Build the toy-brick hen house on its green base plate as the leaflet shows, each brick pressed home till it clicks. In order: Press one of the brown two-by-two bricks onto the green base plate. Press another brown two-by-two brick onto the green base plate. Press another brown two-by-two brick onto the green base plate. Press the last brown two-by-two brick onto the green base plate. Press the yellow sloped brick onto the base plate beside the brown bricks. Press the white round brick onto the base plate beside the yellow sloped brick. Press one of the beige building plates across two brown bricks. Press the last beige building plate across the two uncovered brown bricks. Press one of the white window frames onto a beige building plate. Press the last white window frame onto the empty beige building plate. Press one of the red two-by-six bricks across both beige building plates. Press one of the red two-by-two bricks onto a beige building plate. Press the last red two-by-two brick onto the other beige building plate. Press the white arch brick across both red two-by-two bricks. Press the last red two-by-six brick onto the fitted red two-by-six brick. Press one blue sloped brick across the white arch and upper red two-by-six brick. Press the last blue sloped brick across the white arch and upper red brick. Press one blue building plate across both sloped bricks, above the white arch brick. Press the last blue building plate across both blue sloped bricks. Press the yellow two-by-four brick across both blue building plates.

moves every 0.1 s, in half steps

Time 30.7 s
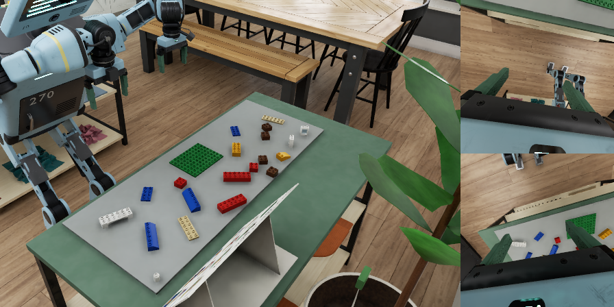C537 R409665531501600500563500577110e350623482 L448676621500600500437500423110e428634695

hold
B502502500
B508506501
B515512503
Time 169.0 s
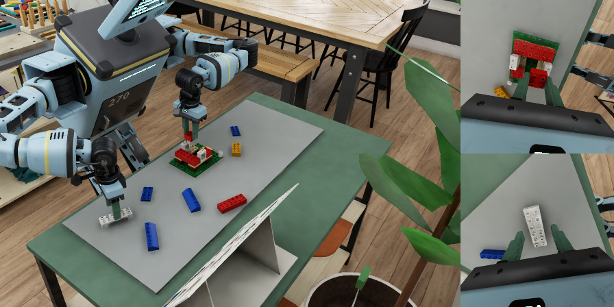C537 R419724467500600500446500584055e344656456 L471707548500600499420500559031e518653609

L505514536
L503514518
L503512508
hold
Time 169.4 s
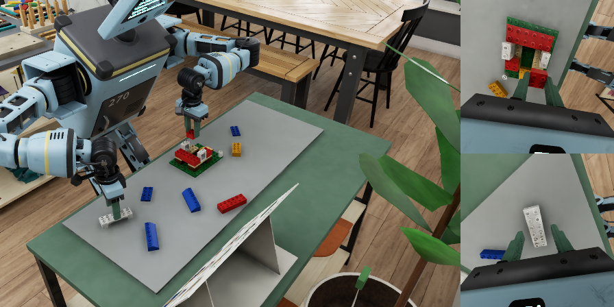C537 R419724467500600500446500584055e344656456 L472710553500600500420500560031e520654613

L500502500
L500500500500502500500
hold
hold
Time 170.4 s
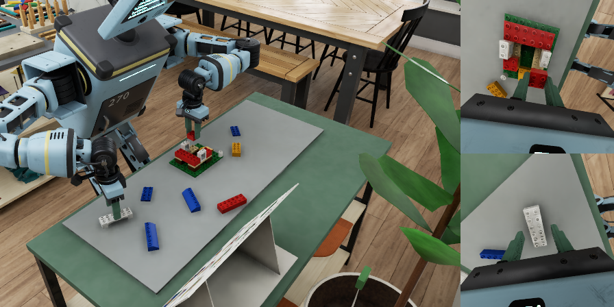C537 R419724467500600500446500584055e344656456 L473712554500600500421500561031e520655614

L500534500
L500536500
L500532502
L500524500498500500500
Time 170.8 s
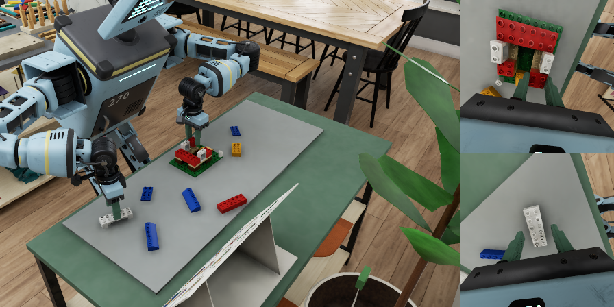C537 R419724467500600500446500584055e344656456 L473720554500600500421500561031e520659614

L498516498
L496508496
L498504496
L500506498
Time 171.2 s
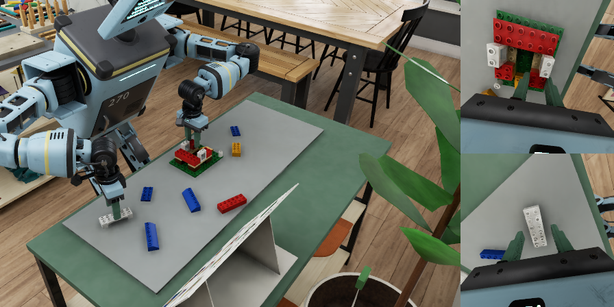C537 R419724467500600500446500584055e344656456 L472721554500600499421501561031e520660614

L500512500
L500520500
L500526500
L500530500
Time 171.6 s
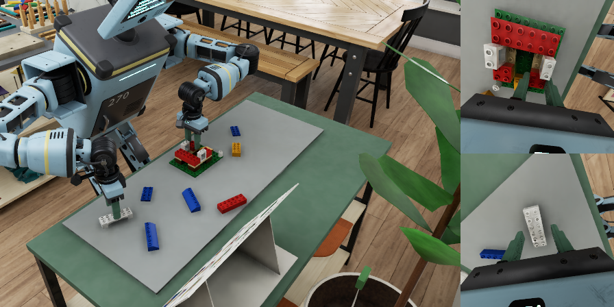C537 R419723467500600500446500584055e344656456 L472723554500600499421501561031e520662614

L500530500
hold
L500518500
L500508500
L500504500
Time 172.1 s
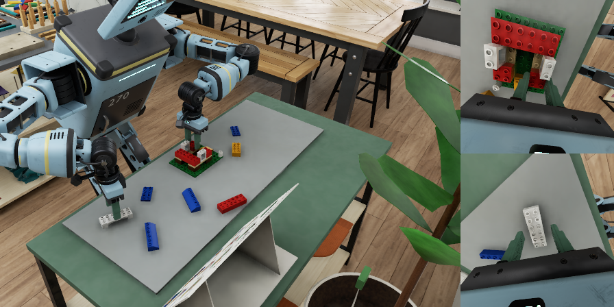C537 R419724467500600500446500584055e344656456 L472723554500600499421501561031e520662614

hold
hold
hold
R502508500 L500504500502500500513
R504516500
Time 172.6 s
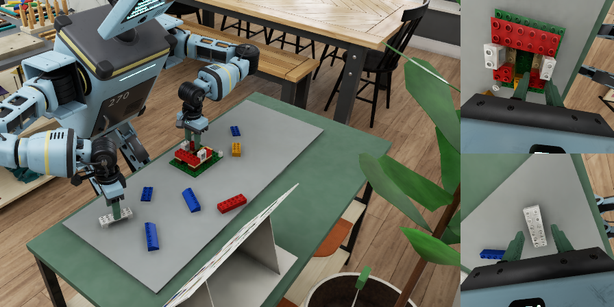C537 R419724467500600500446500584055e344657456 L472723554500600500421501561035e520662614

R504524498
R504526498500502500486 L500498500
R504524500 L498488500
R502520500 L500474500
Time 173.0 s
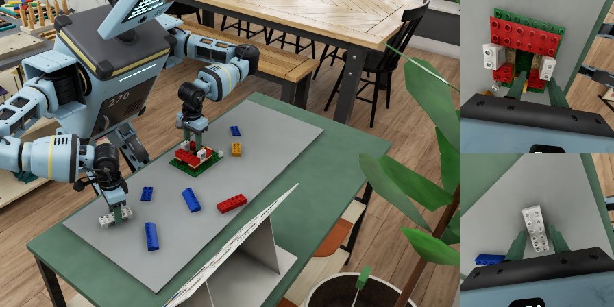C537 R420729467500600500447500585041e346658455 L472723554500600500421500561044e520662613

R500512500 L500456500e502470502
R500506500500500500460 L500446502e502462504
L506454506500496500500
R500502500 L515472515500492500511
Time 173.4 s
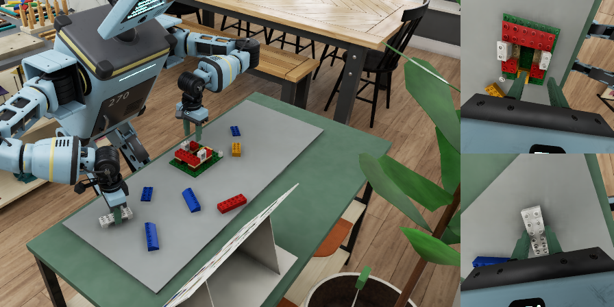C537 R420731467500600500447500585031e346658455 L472713554501600500420500560044e520655614

L530488528500484500500
L543496543500474500500
L554500554500468500500
R500500500 L561504562500464500500
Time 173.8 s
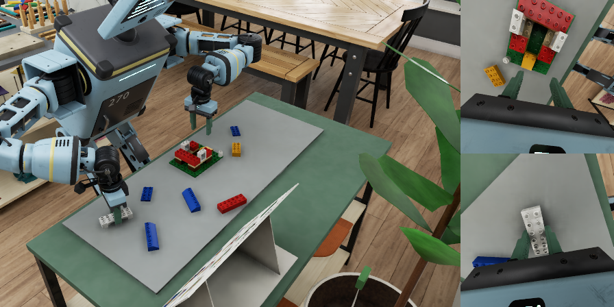C537 R420731467500600500447500585030e346658455 L481711563501600500411501545055e523655627

R500490500 L563506565500462500500
R502476504 L563506565500464500500e502498600
R511454515500506500500 L563508565500464500500e493498593
R523438532500514500500 L565512563502462500500e489504589
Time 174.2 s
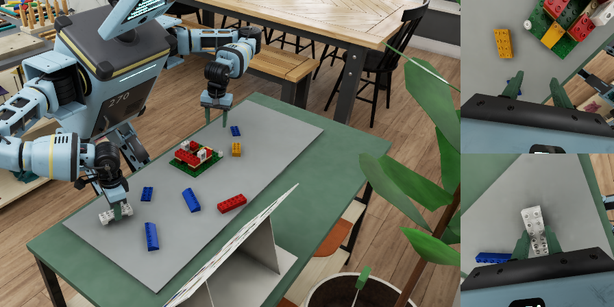C537 R421726468500600500449500586030e346657455 L494713577500600499402500519055e523655649

R540436553500522500500 L565518563502462500500e484508585
R553448570500530500500 L563526563500464500500e480512582
R560460582500536500500 L557532558500468500500e479512570
R563468585500538500500 L548536549500472500500
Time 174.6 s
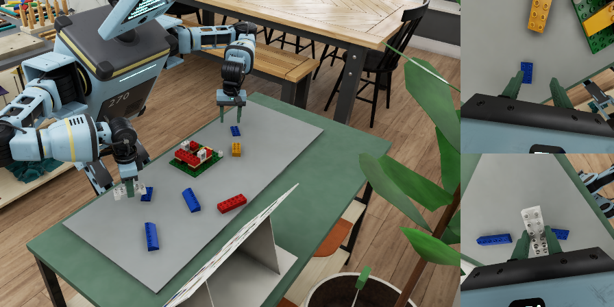C537 R431714482500600499468501595030e360653453 L508718590500600500400500492055e519658666

R565476587502538500500e606476502 L533538534500482500500
R565482589502538500500 L520538521500490500500
R565486589500538500500 L509528507500494500500
R563490589500538500500 L502520504
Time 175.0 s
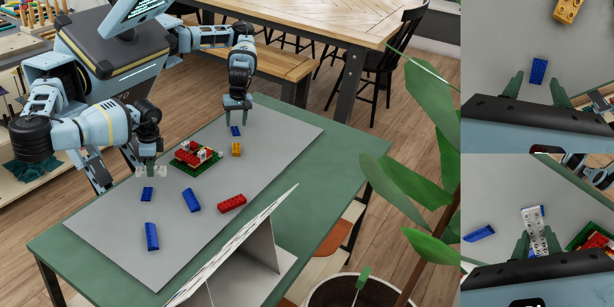C537 R445710501499600500495500600030e384649455 L513725595500600500402500482055e517660671

R565490589500540498500e609488534 L500508500
R565492589502540498500e604482542
R565494589502538498500
R565494589500538500500
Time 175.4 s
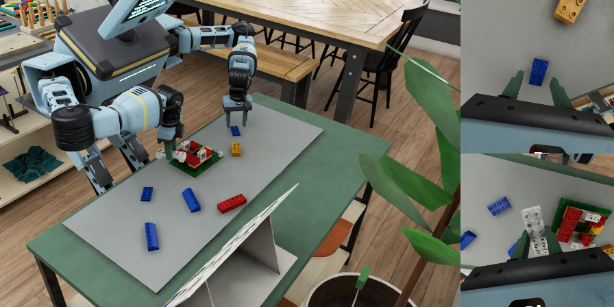C537 R459708520500600500524500597030e407646464 L513726595500600500402500482055e517660671

R563498589500540500500
R565498587500538498500
R558500580502534498500e571496565 L500500500
R549502570502530500500e561494564
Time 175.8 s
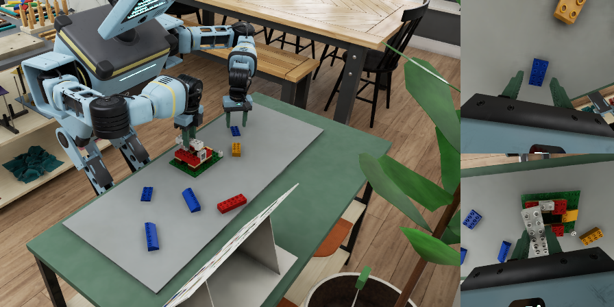C537 R472708539500600500550500587030e426646478 L513726595500600500402500482055e517660671

R538506553500524500500
R527512536500516500500
R515512519500508498500
R507512508500504498500
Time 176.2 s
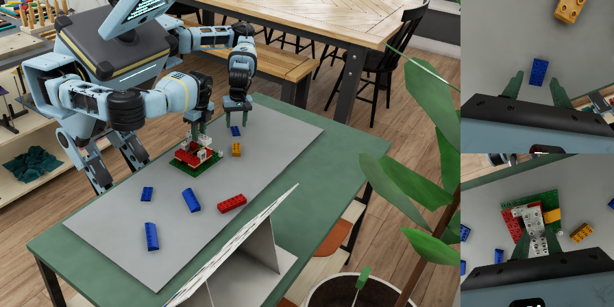C537 R478710548500600500560500580030e433646487 L513726595500600500402500482055e517661671

hold
R500502500
hold
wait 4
R502504502
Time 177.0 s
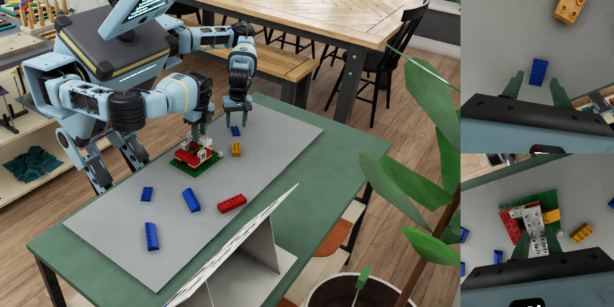C537 R479710548500600500561500579030e433647487 L513726595500600500402500482055e517661671

R502508504
R502514504
R500518502
R500520500
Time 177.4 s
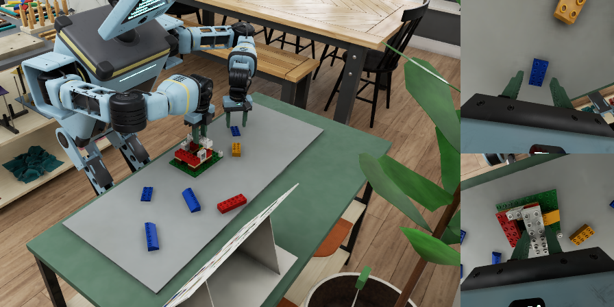C537 R479713549500600500561500579030e434648487 L513726595500600500402500482055e517661671

R498520500
R498514498
R498508496
R498506496
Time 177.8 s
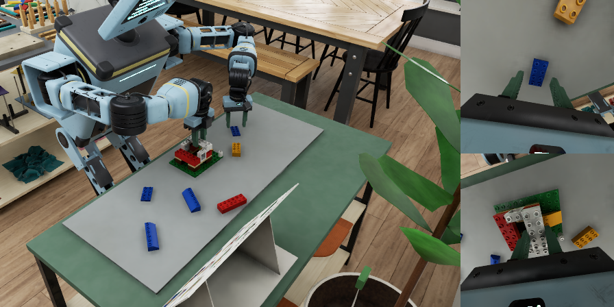C537 R479716548500600500561500579030e434650487 L513726595500600500402500482055e517661671

R498506498
R500512500
R500520500
R500526500
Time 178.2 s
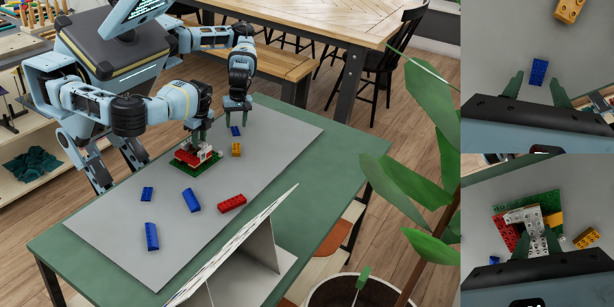C537 R479718548500600500561500579030e434651487 L513726595500600500402500482055e517661671

R498532500
R498532500500500502500
R498530500
R498518498
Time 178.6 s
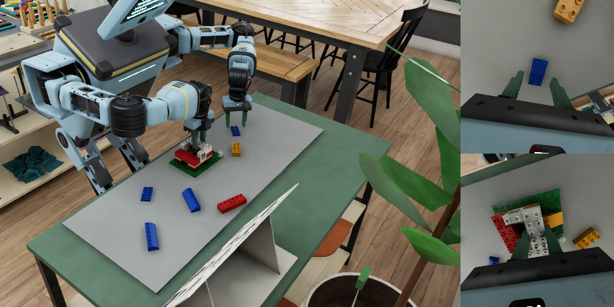C537 R479718548501600500561500579030e434652487 L512726595500600500402500482055e517661671

R498508498
R500506500
R500504500
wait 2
R500504500500500502513
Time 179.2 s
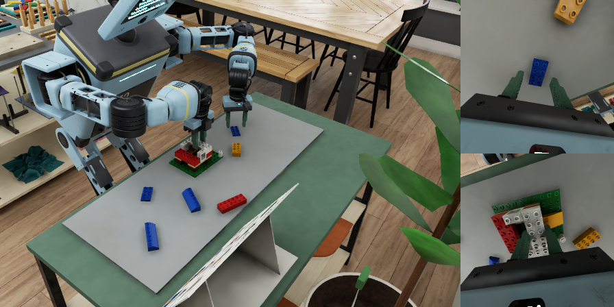C537 R479718548500600500561500579030e434652487 L513726595500600500402500482055e517661671

hold
hold
R500502500500500500500
R498494500e498492498
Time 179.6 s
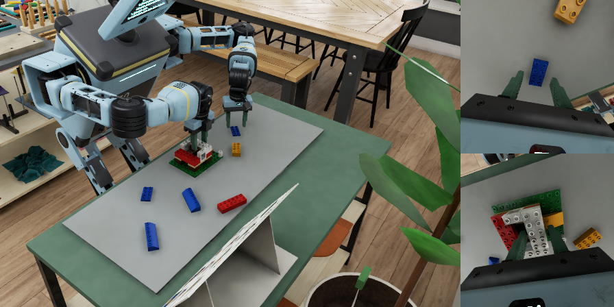C537 R479719548500600500561500579043e434652487 L513726595500600500402500482055e517661672

R498482500e496482496
R502470498500498500500
R504464494
R511468481500490500511
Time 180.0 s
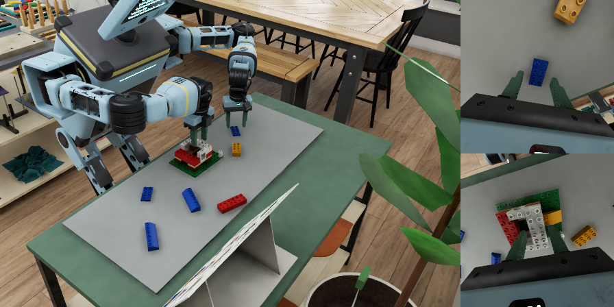C537 R479713547500600500560500580043e433648486 L513726595500600500402500482055e517661671

R519484460500478500500
R529496436500464500500
R540502417500452500500
R547504404500444500500e480510475
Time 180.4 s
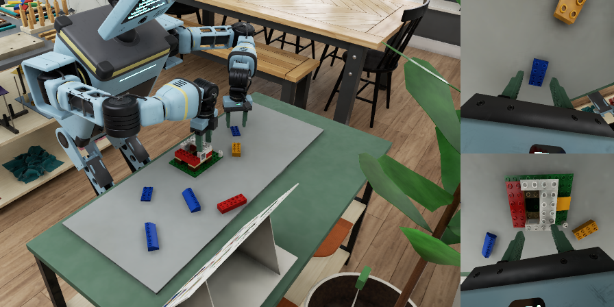C537 R485711535500600500539500592054e430649482 L513726595500600500402500482055e517661671

R549506402500442500500e483506481
R549506400500442500500
R549508400500442500500
R547516400500440500500
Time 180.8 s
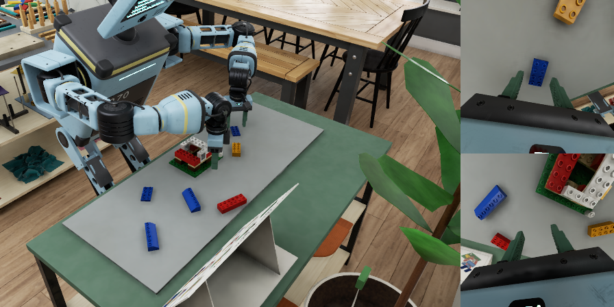C537 R495712513500600500497500600054e427652479 L513726595500600500402500482055e517660671

R549514402500440498500
R547520406500444500500
R544526414500448500500
R535530431500456498500
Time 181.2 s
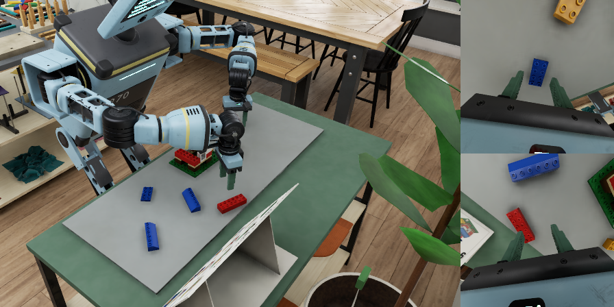C537 R505716493499600500457499590054e430657482 L513726595500600500402500482055e517660671

R524530452500470498500
R514528473500482500500
R507522489
R504512498498498498500
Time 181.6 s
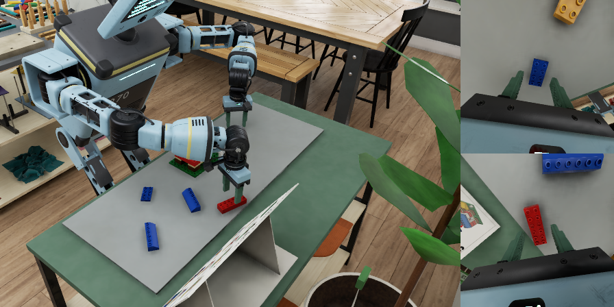C537 R509722486499600501444499583054e432661485 L513726595500600500402500482055e517660671

hold
R500500500
R500500500500500500500
hold
hold
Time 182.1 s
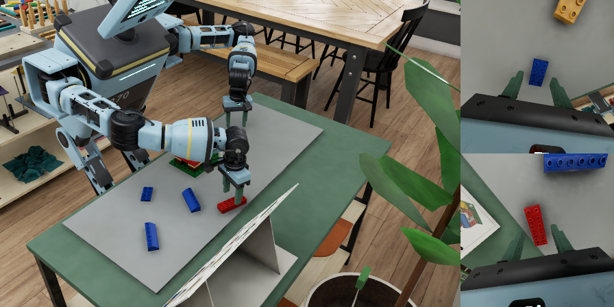C537 R509722486500600500444500583054e432661485 L513726595500600500402500482055e517660671

R500508500
R502516500
R502524500
R502528500500500500486e504508504
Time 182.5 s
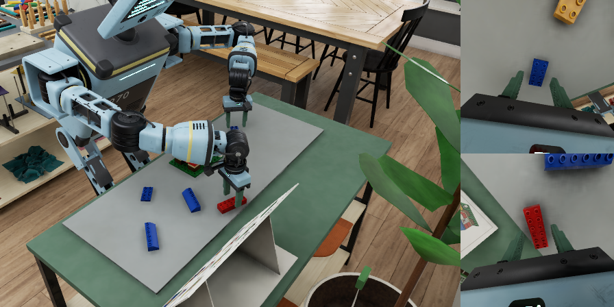C537 R509726486500600500444500583054e433663486 L513726595500600500402500482055e517660671

R500526498
R500518498
R500510500
R500508500500500500460
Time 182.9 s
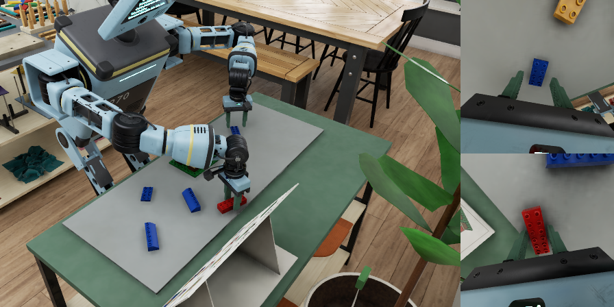C537 R509730486500600500444500583034e433664486 L513726595500600500402500482055e517661672

R500504500
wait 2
R500500500
R500490500
R498478502500498500500
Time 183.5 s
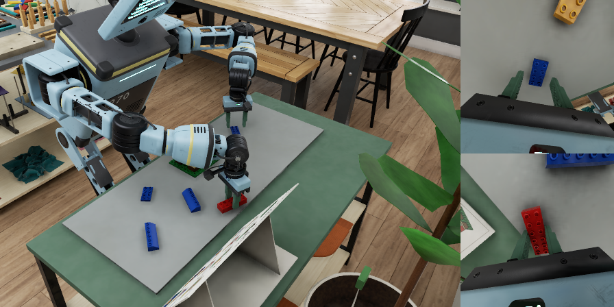C537 R509729486500600500443500582031e433664486 L513726595500600500402500482055e517661671

R493458509500490500500
R485442517500480500500
R474438532500464500500
R465446543502452500500e476464470
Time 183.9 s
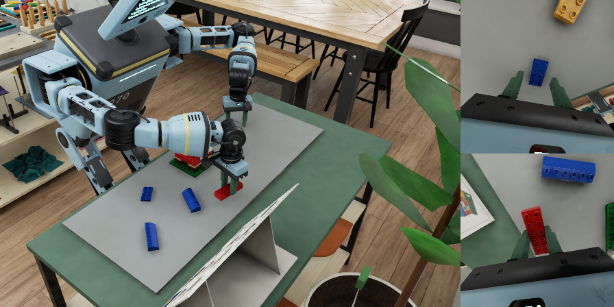C537 R505717491500600500428500570031e430658481 L513726595500600500402500482055e517661671

R460458549502446500500e474468472
R458466553500442500500
R456474555500440500500
R456480554502440502500
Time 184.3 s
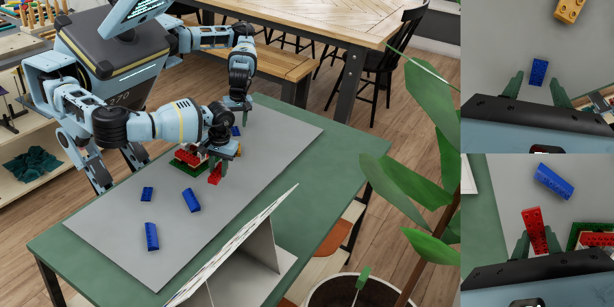C537 R496711502500600499406500533031e424653476 L513726595500600500402500482055e517660671

R456484554502440502500
R454486556502440500500e487486489
R454490556500440500500
R454492556500440500500
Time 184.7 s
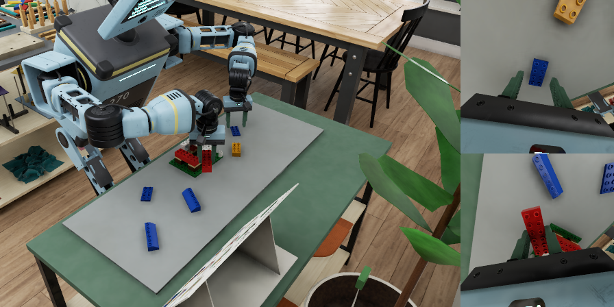C537 R486708514500600500401500488031e421651473 L513726595500600500402500482055e517661671

R456494557502440500500
R456496555502440500500
R454496556500438500500
R456496555500440500500e502494502
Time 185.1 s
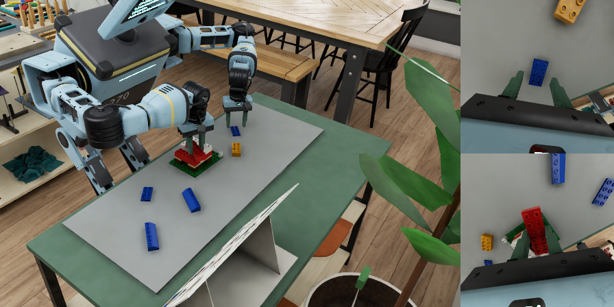C537 R476707526501600500416500445031e421651473 L513726595500600500402500482055e517661671

R462500549502448500500e504494504
R467504541500456502500
R476506530500468500500
R484510521500478500500
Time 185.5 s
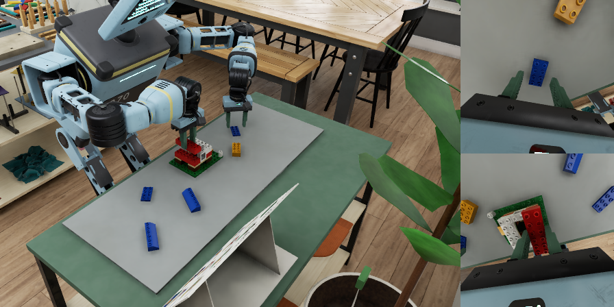C537 R470708534500600500436500423031e422650474 L513726595500600500402500482055e517661672

R491512511502488500500
R496512504
R500506500500498500500
R500502500
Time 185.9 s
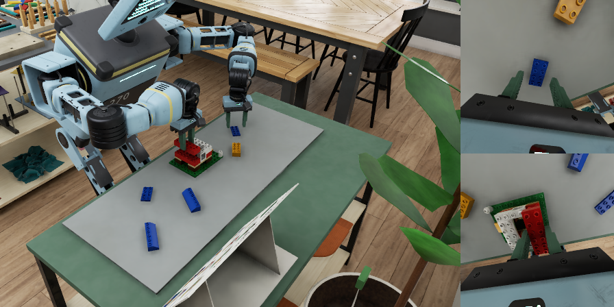C537 R469710535500600500440500420031e422652474 L513726595500600500402500482055e517661672

hold
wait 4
R498504498
R498508498498502500500
R498514498
